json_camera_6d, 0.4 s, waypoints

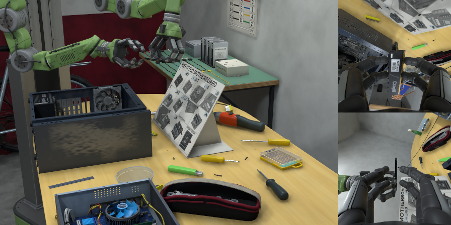R -117 -213 1769, 74 21 -64, -18 98 12, 22, tips 19 -19 147, 18 19 146, -18 19 147, -18 -19 147. L -18 -186 1771, -17 98 11, 75 20 -63, 29, tips 18 25 130, 18 -20 130, -18 -21 131, -18 22 130. Base. Camera 759, -2 -94 -34
{"right": {"position": [-0.117, -0.213, 1.769], "rotation": [-0.652, -0.028, -0.757, -0.180, 0.976, 0.119], "gripper": 0.022, "thumb": [0.019, -0.019, 0.147], "index": [0.018, 0.019, 0.146], "middle": [-0.018, 0.019, 0.147], "ring": [-0.018, -0.019, 0.147]}, "left": {"position": [-0.018, -0.186, 1.771], "rotation": [0.637, 0.022, 0.770, 0.752, 0.202, -0.628], "gripper": 0.029, "thumb": [0.018, 0.025, 0.130], "index": [0.018, -0.020, 0.130], "middle": [-0.018, -0.021, 0.131], "ring": [-0.018, 0.022, 0.130]}, "base": [0.000, 0.000, 0.000]}

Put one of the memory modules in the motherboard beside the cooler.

{"right": {"position": [-0.074, -0.196, 1.729], "rotation": [-0.664, -0.013, -0.748, -0.188, 0.971, 0.150], "gripper": 0.022, "thumb": [0.019, -0.019, 0.146], "index": [0.018, 0.019, 0.146], "middle": [-0.018, 0.019, 0.146], "ring": [-0.018, -0.019, 0.146]}, "left": {"position": [-0.019, -0.185, 1.770], "rotation": [0.638, 0.022, 0.770, 0.751, 0.202, -0.628], "gripper": 0.014, "thumb": [0.018, 0.023, 0.129], "index": [0.018, -0.017, 0.129], "middle": [-0.018, -0.017, 0.129], "ring": [-0.018, 0.016, 0.128]}, "base": [0.000, 0.000, 0.000]}
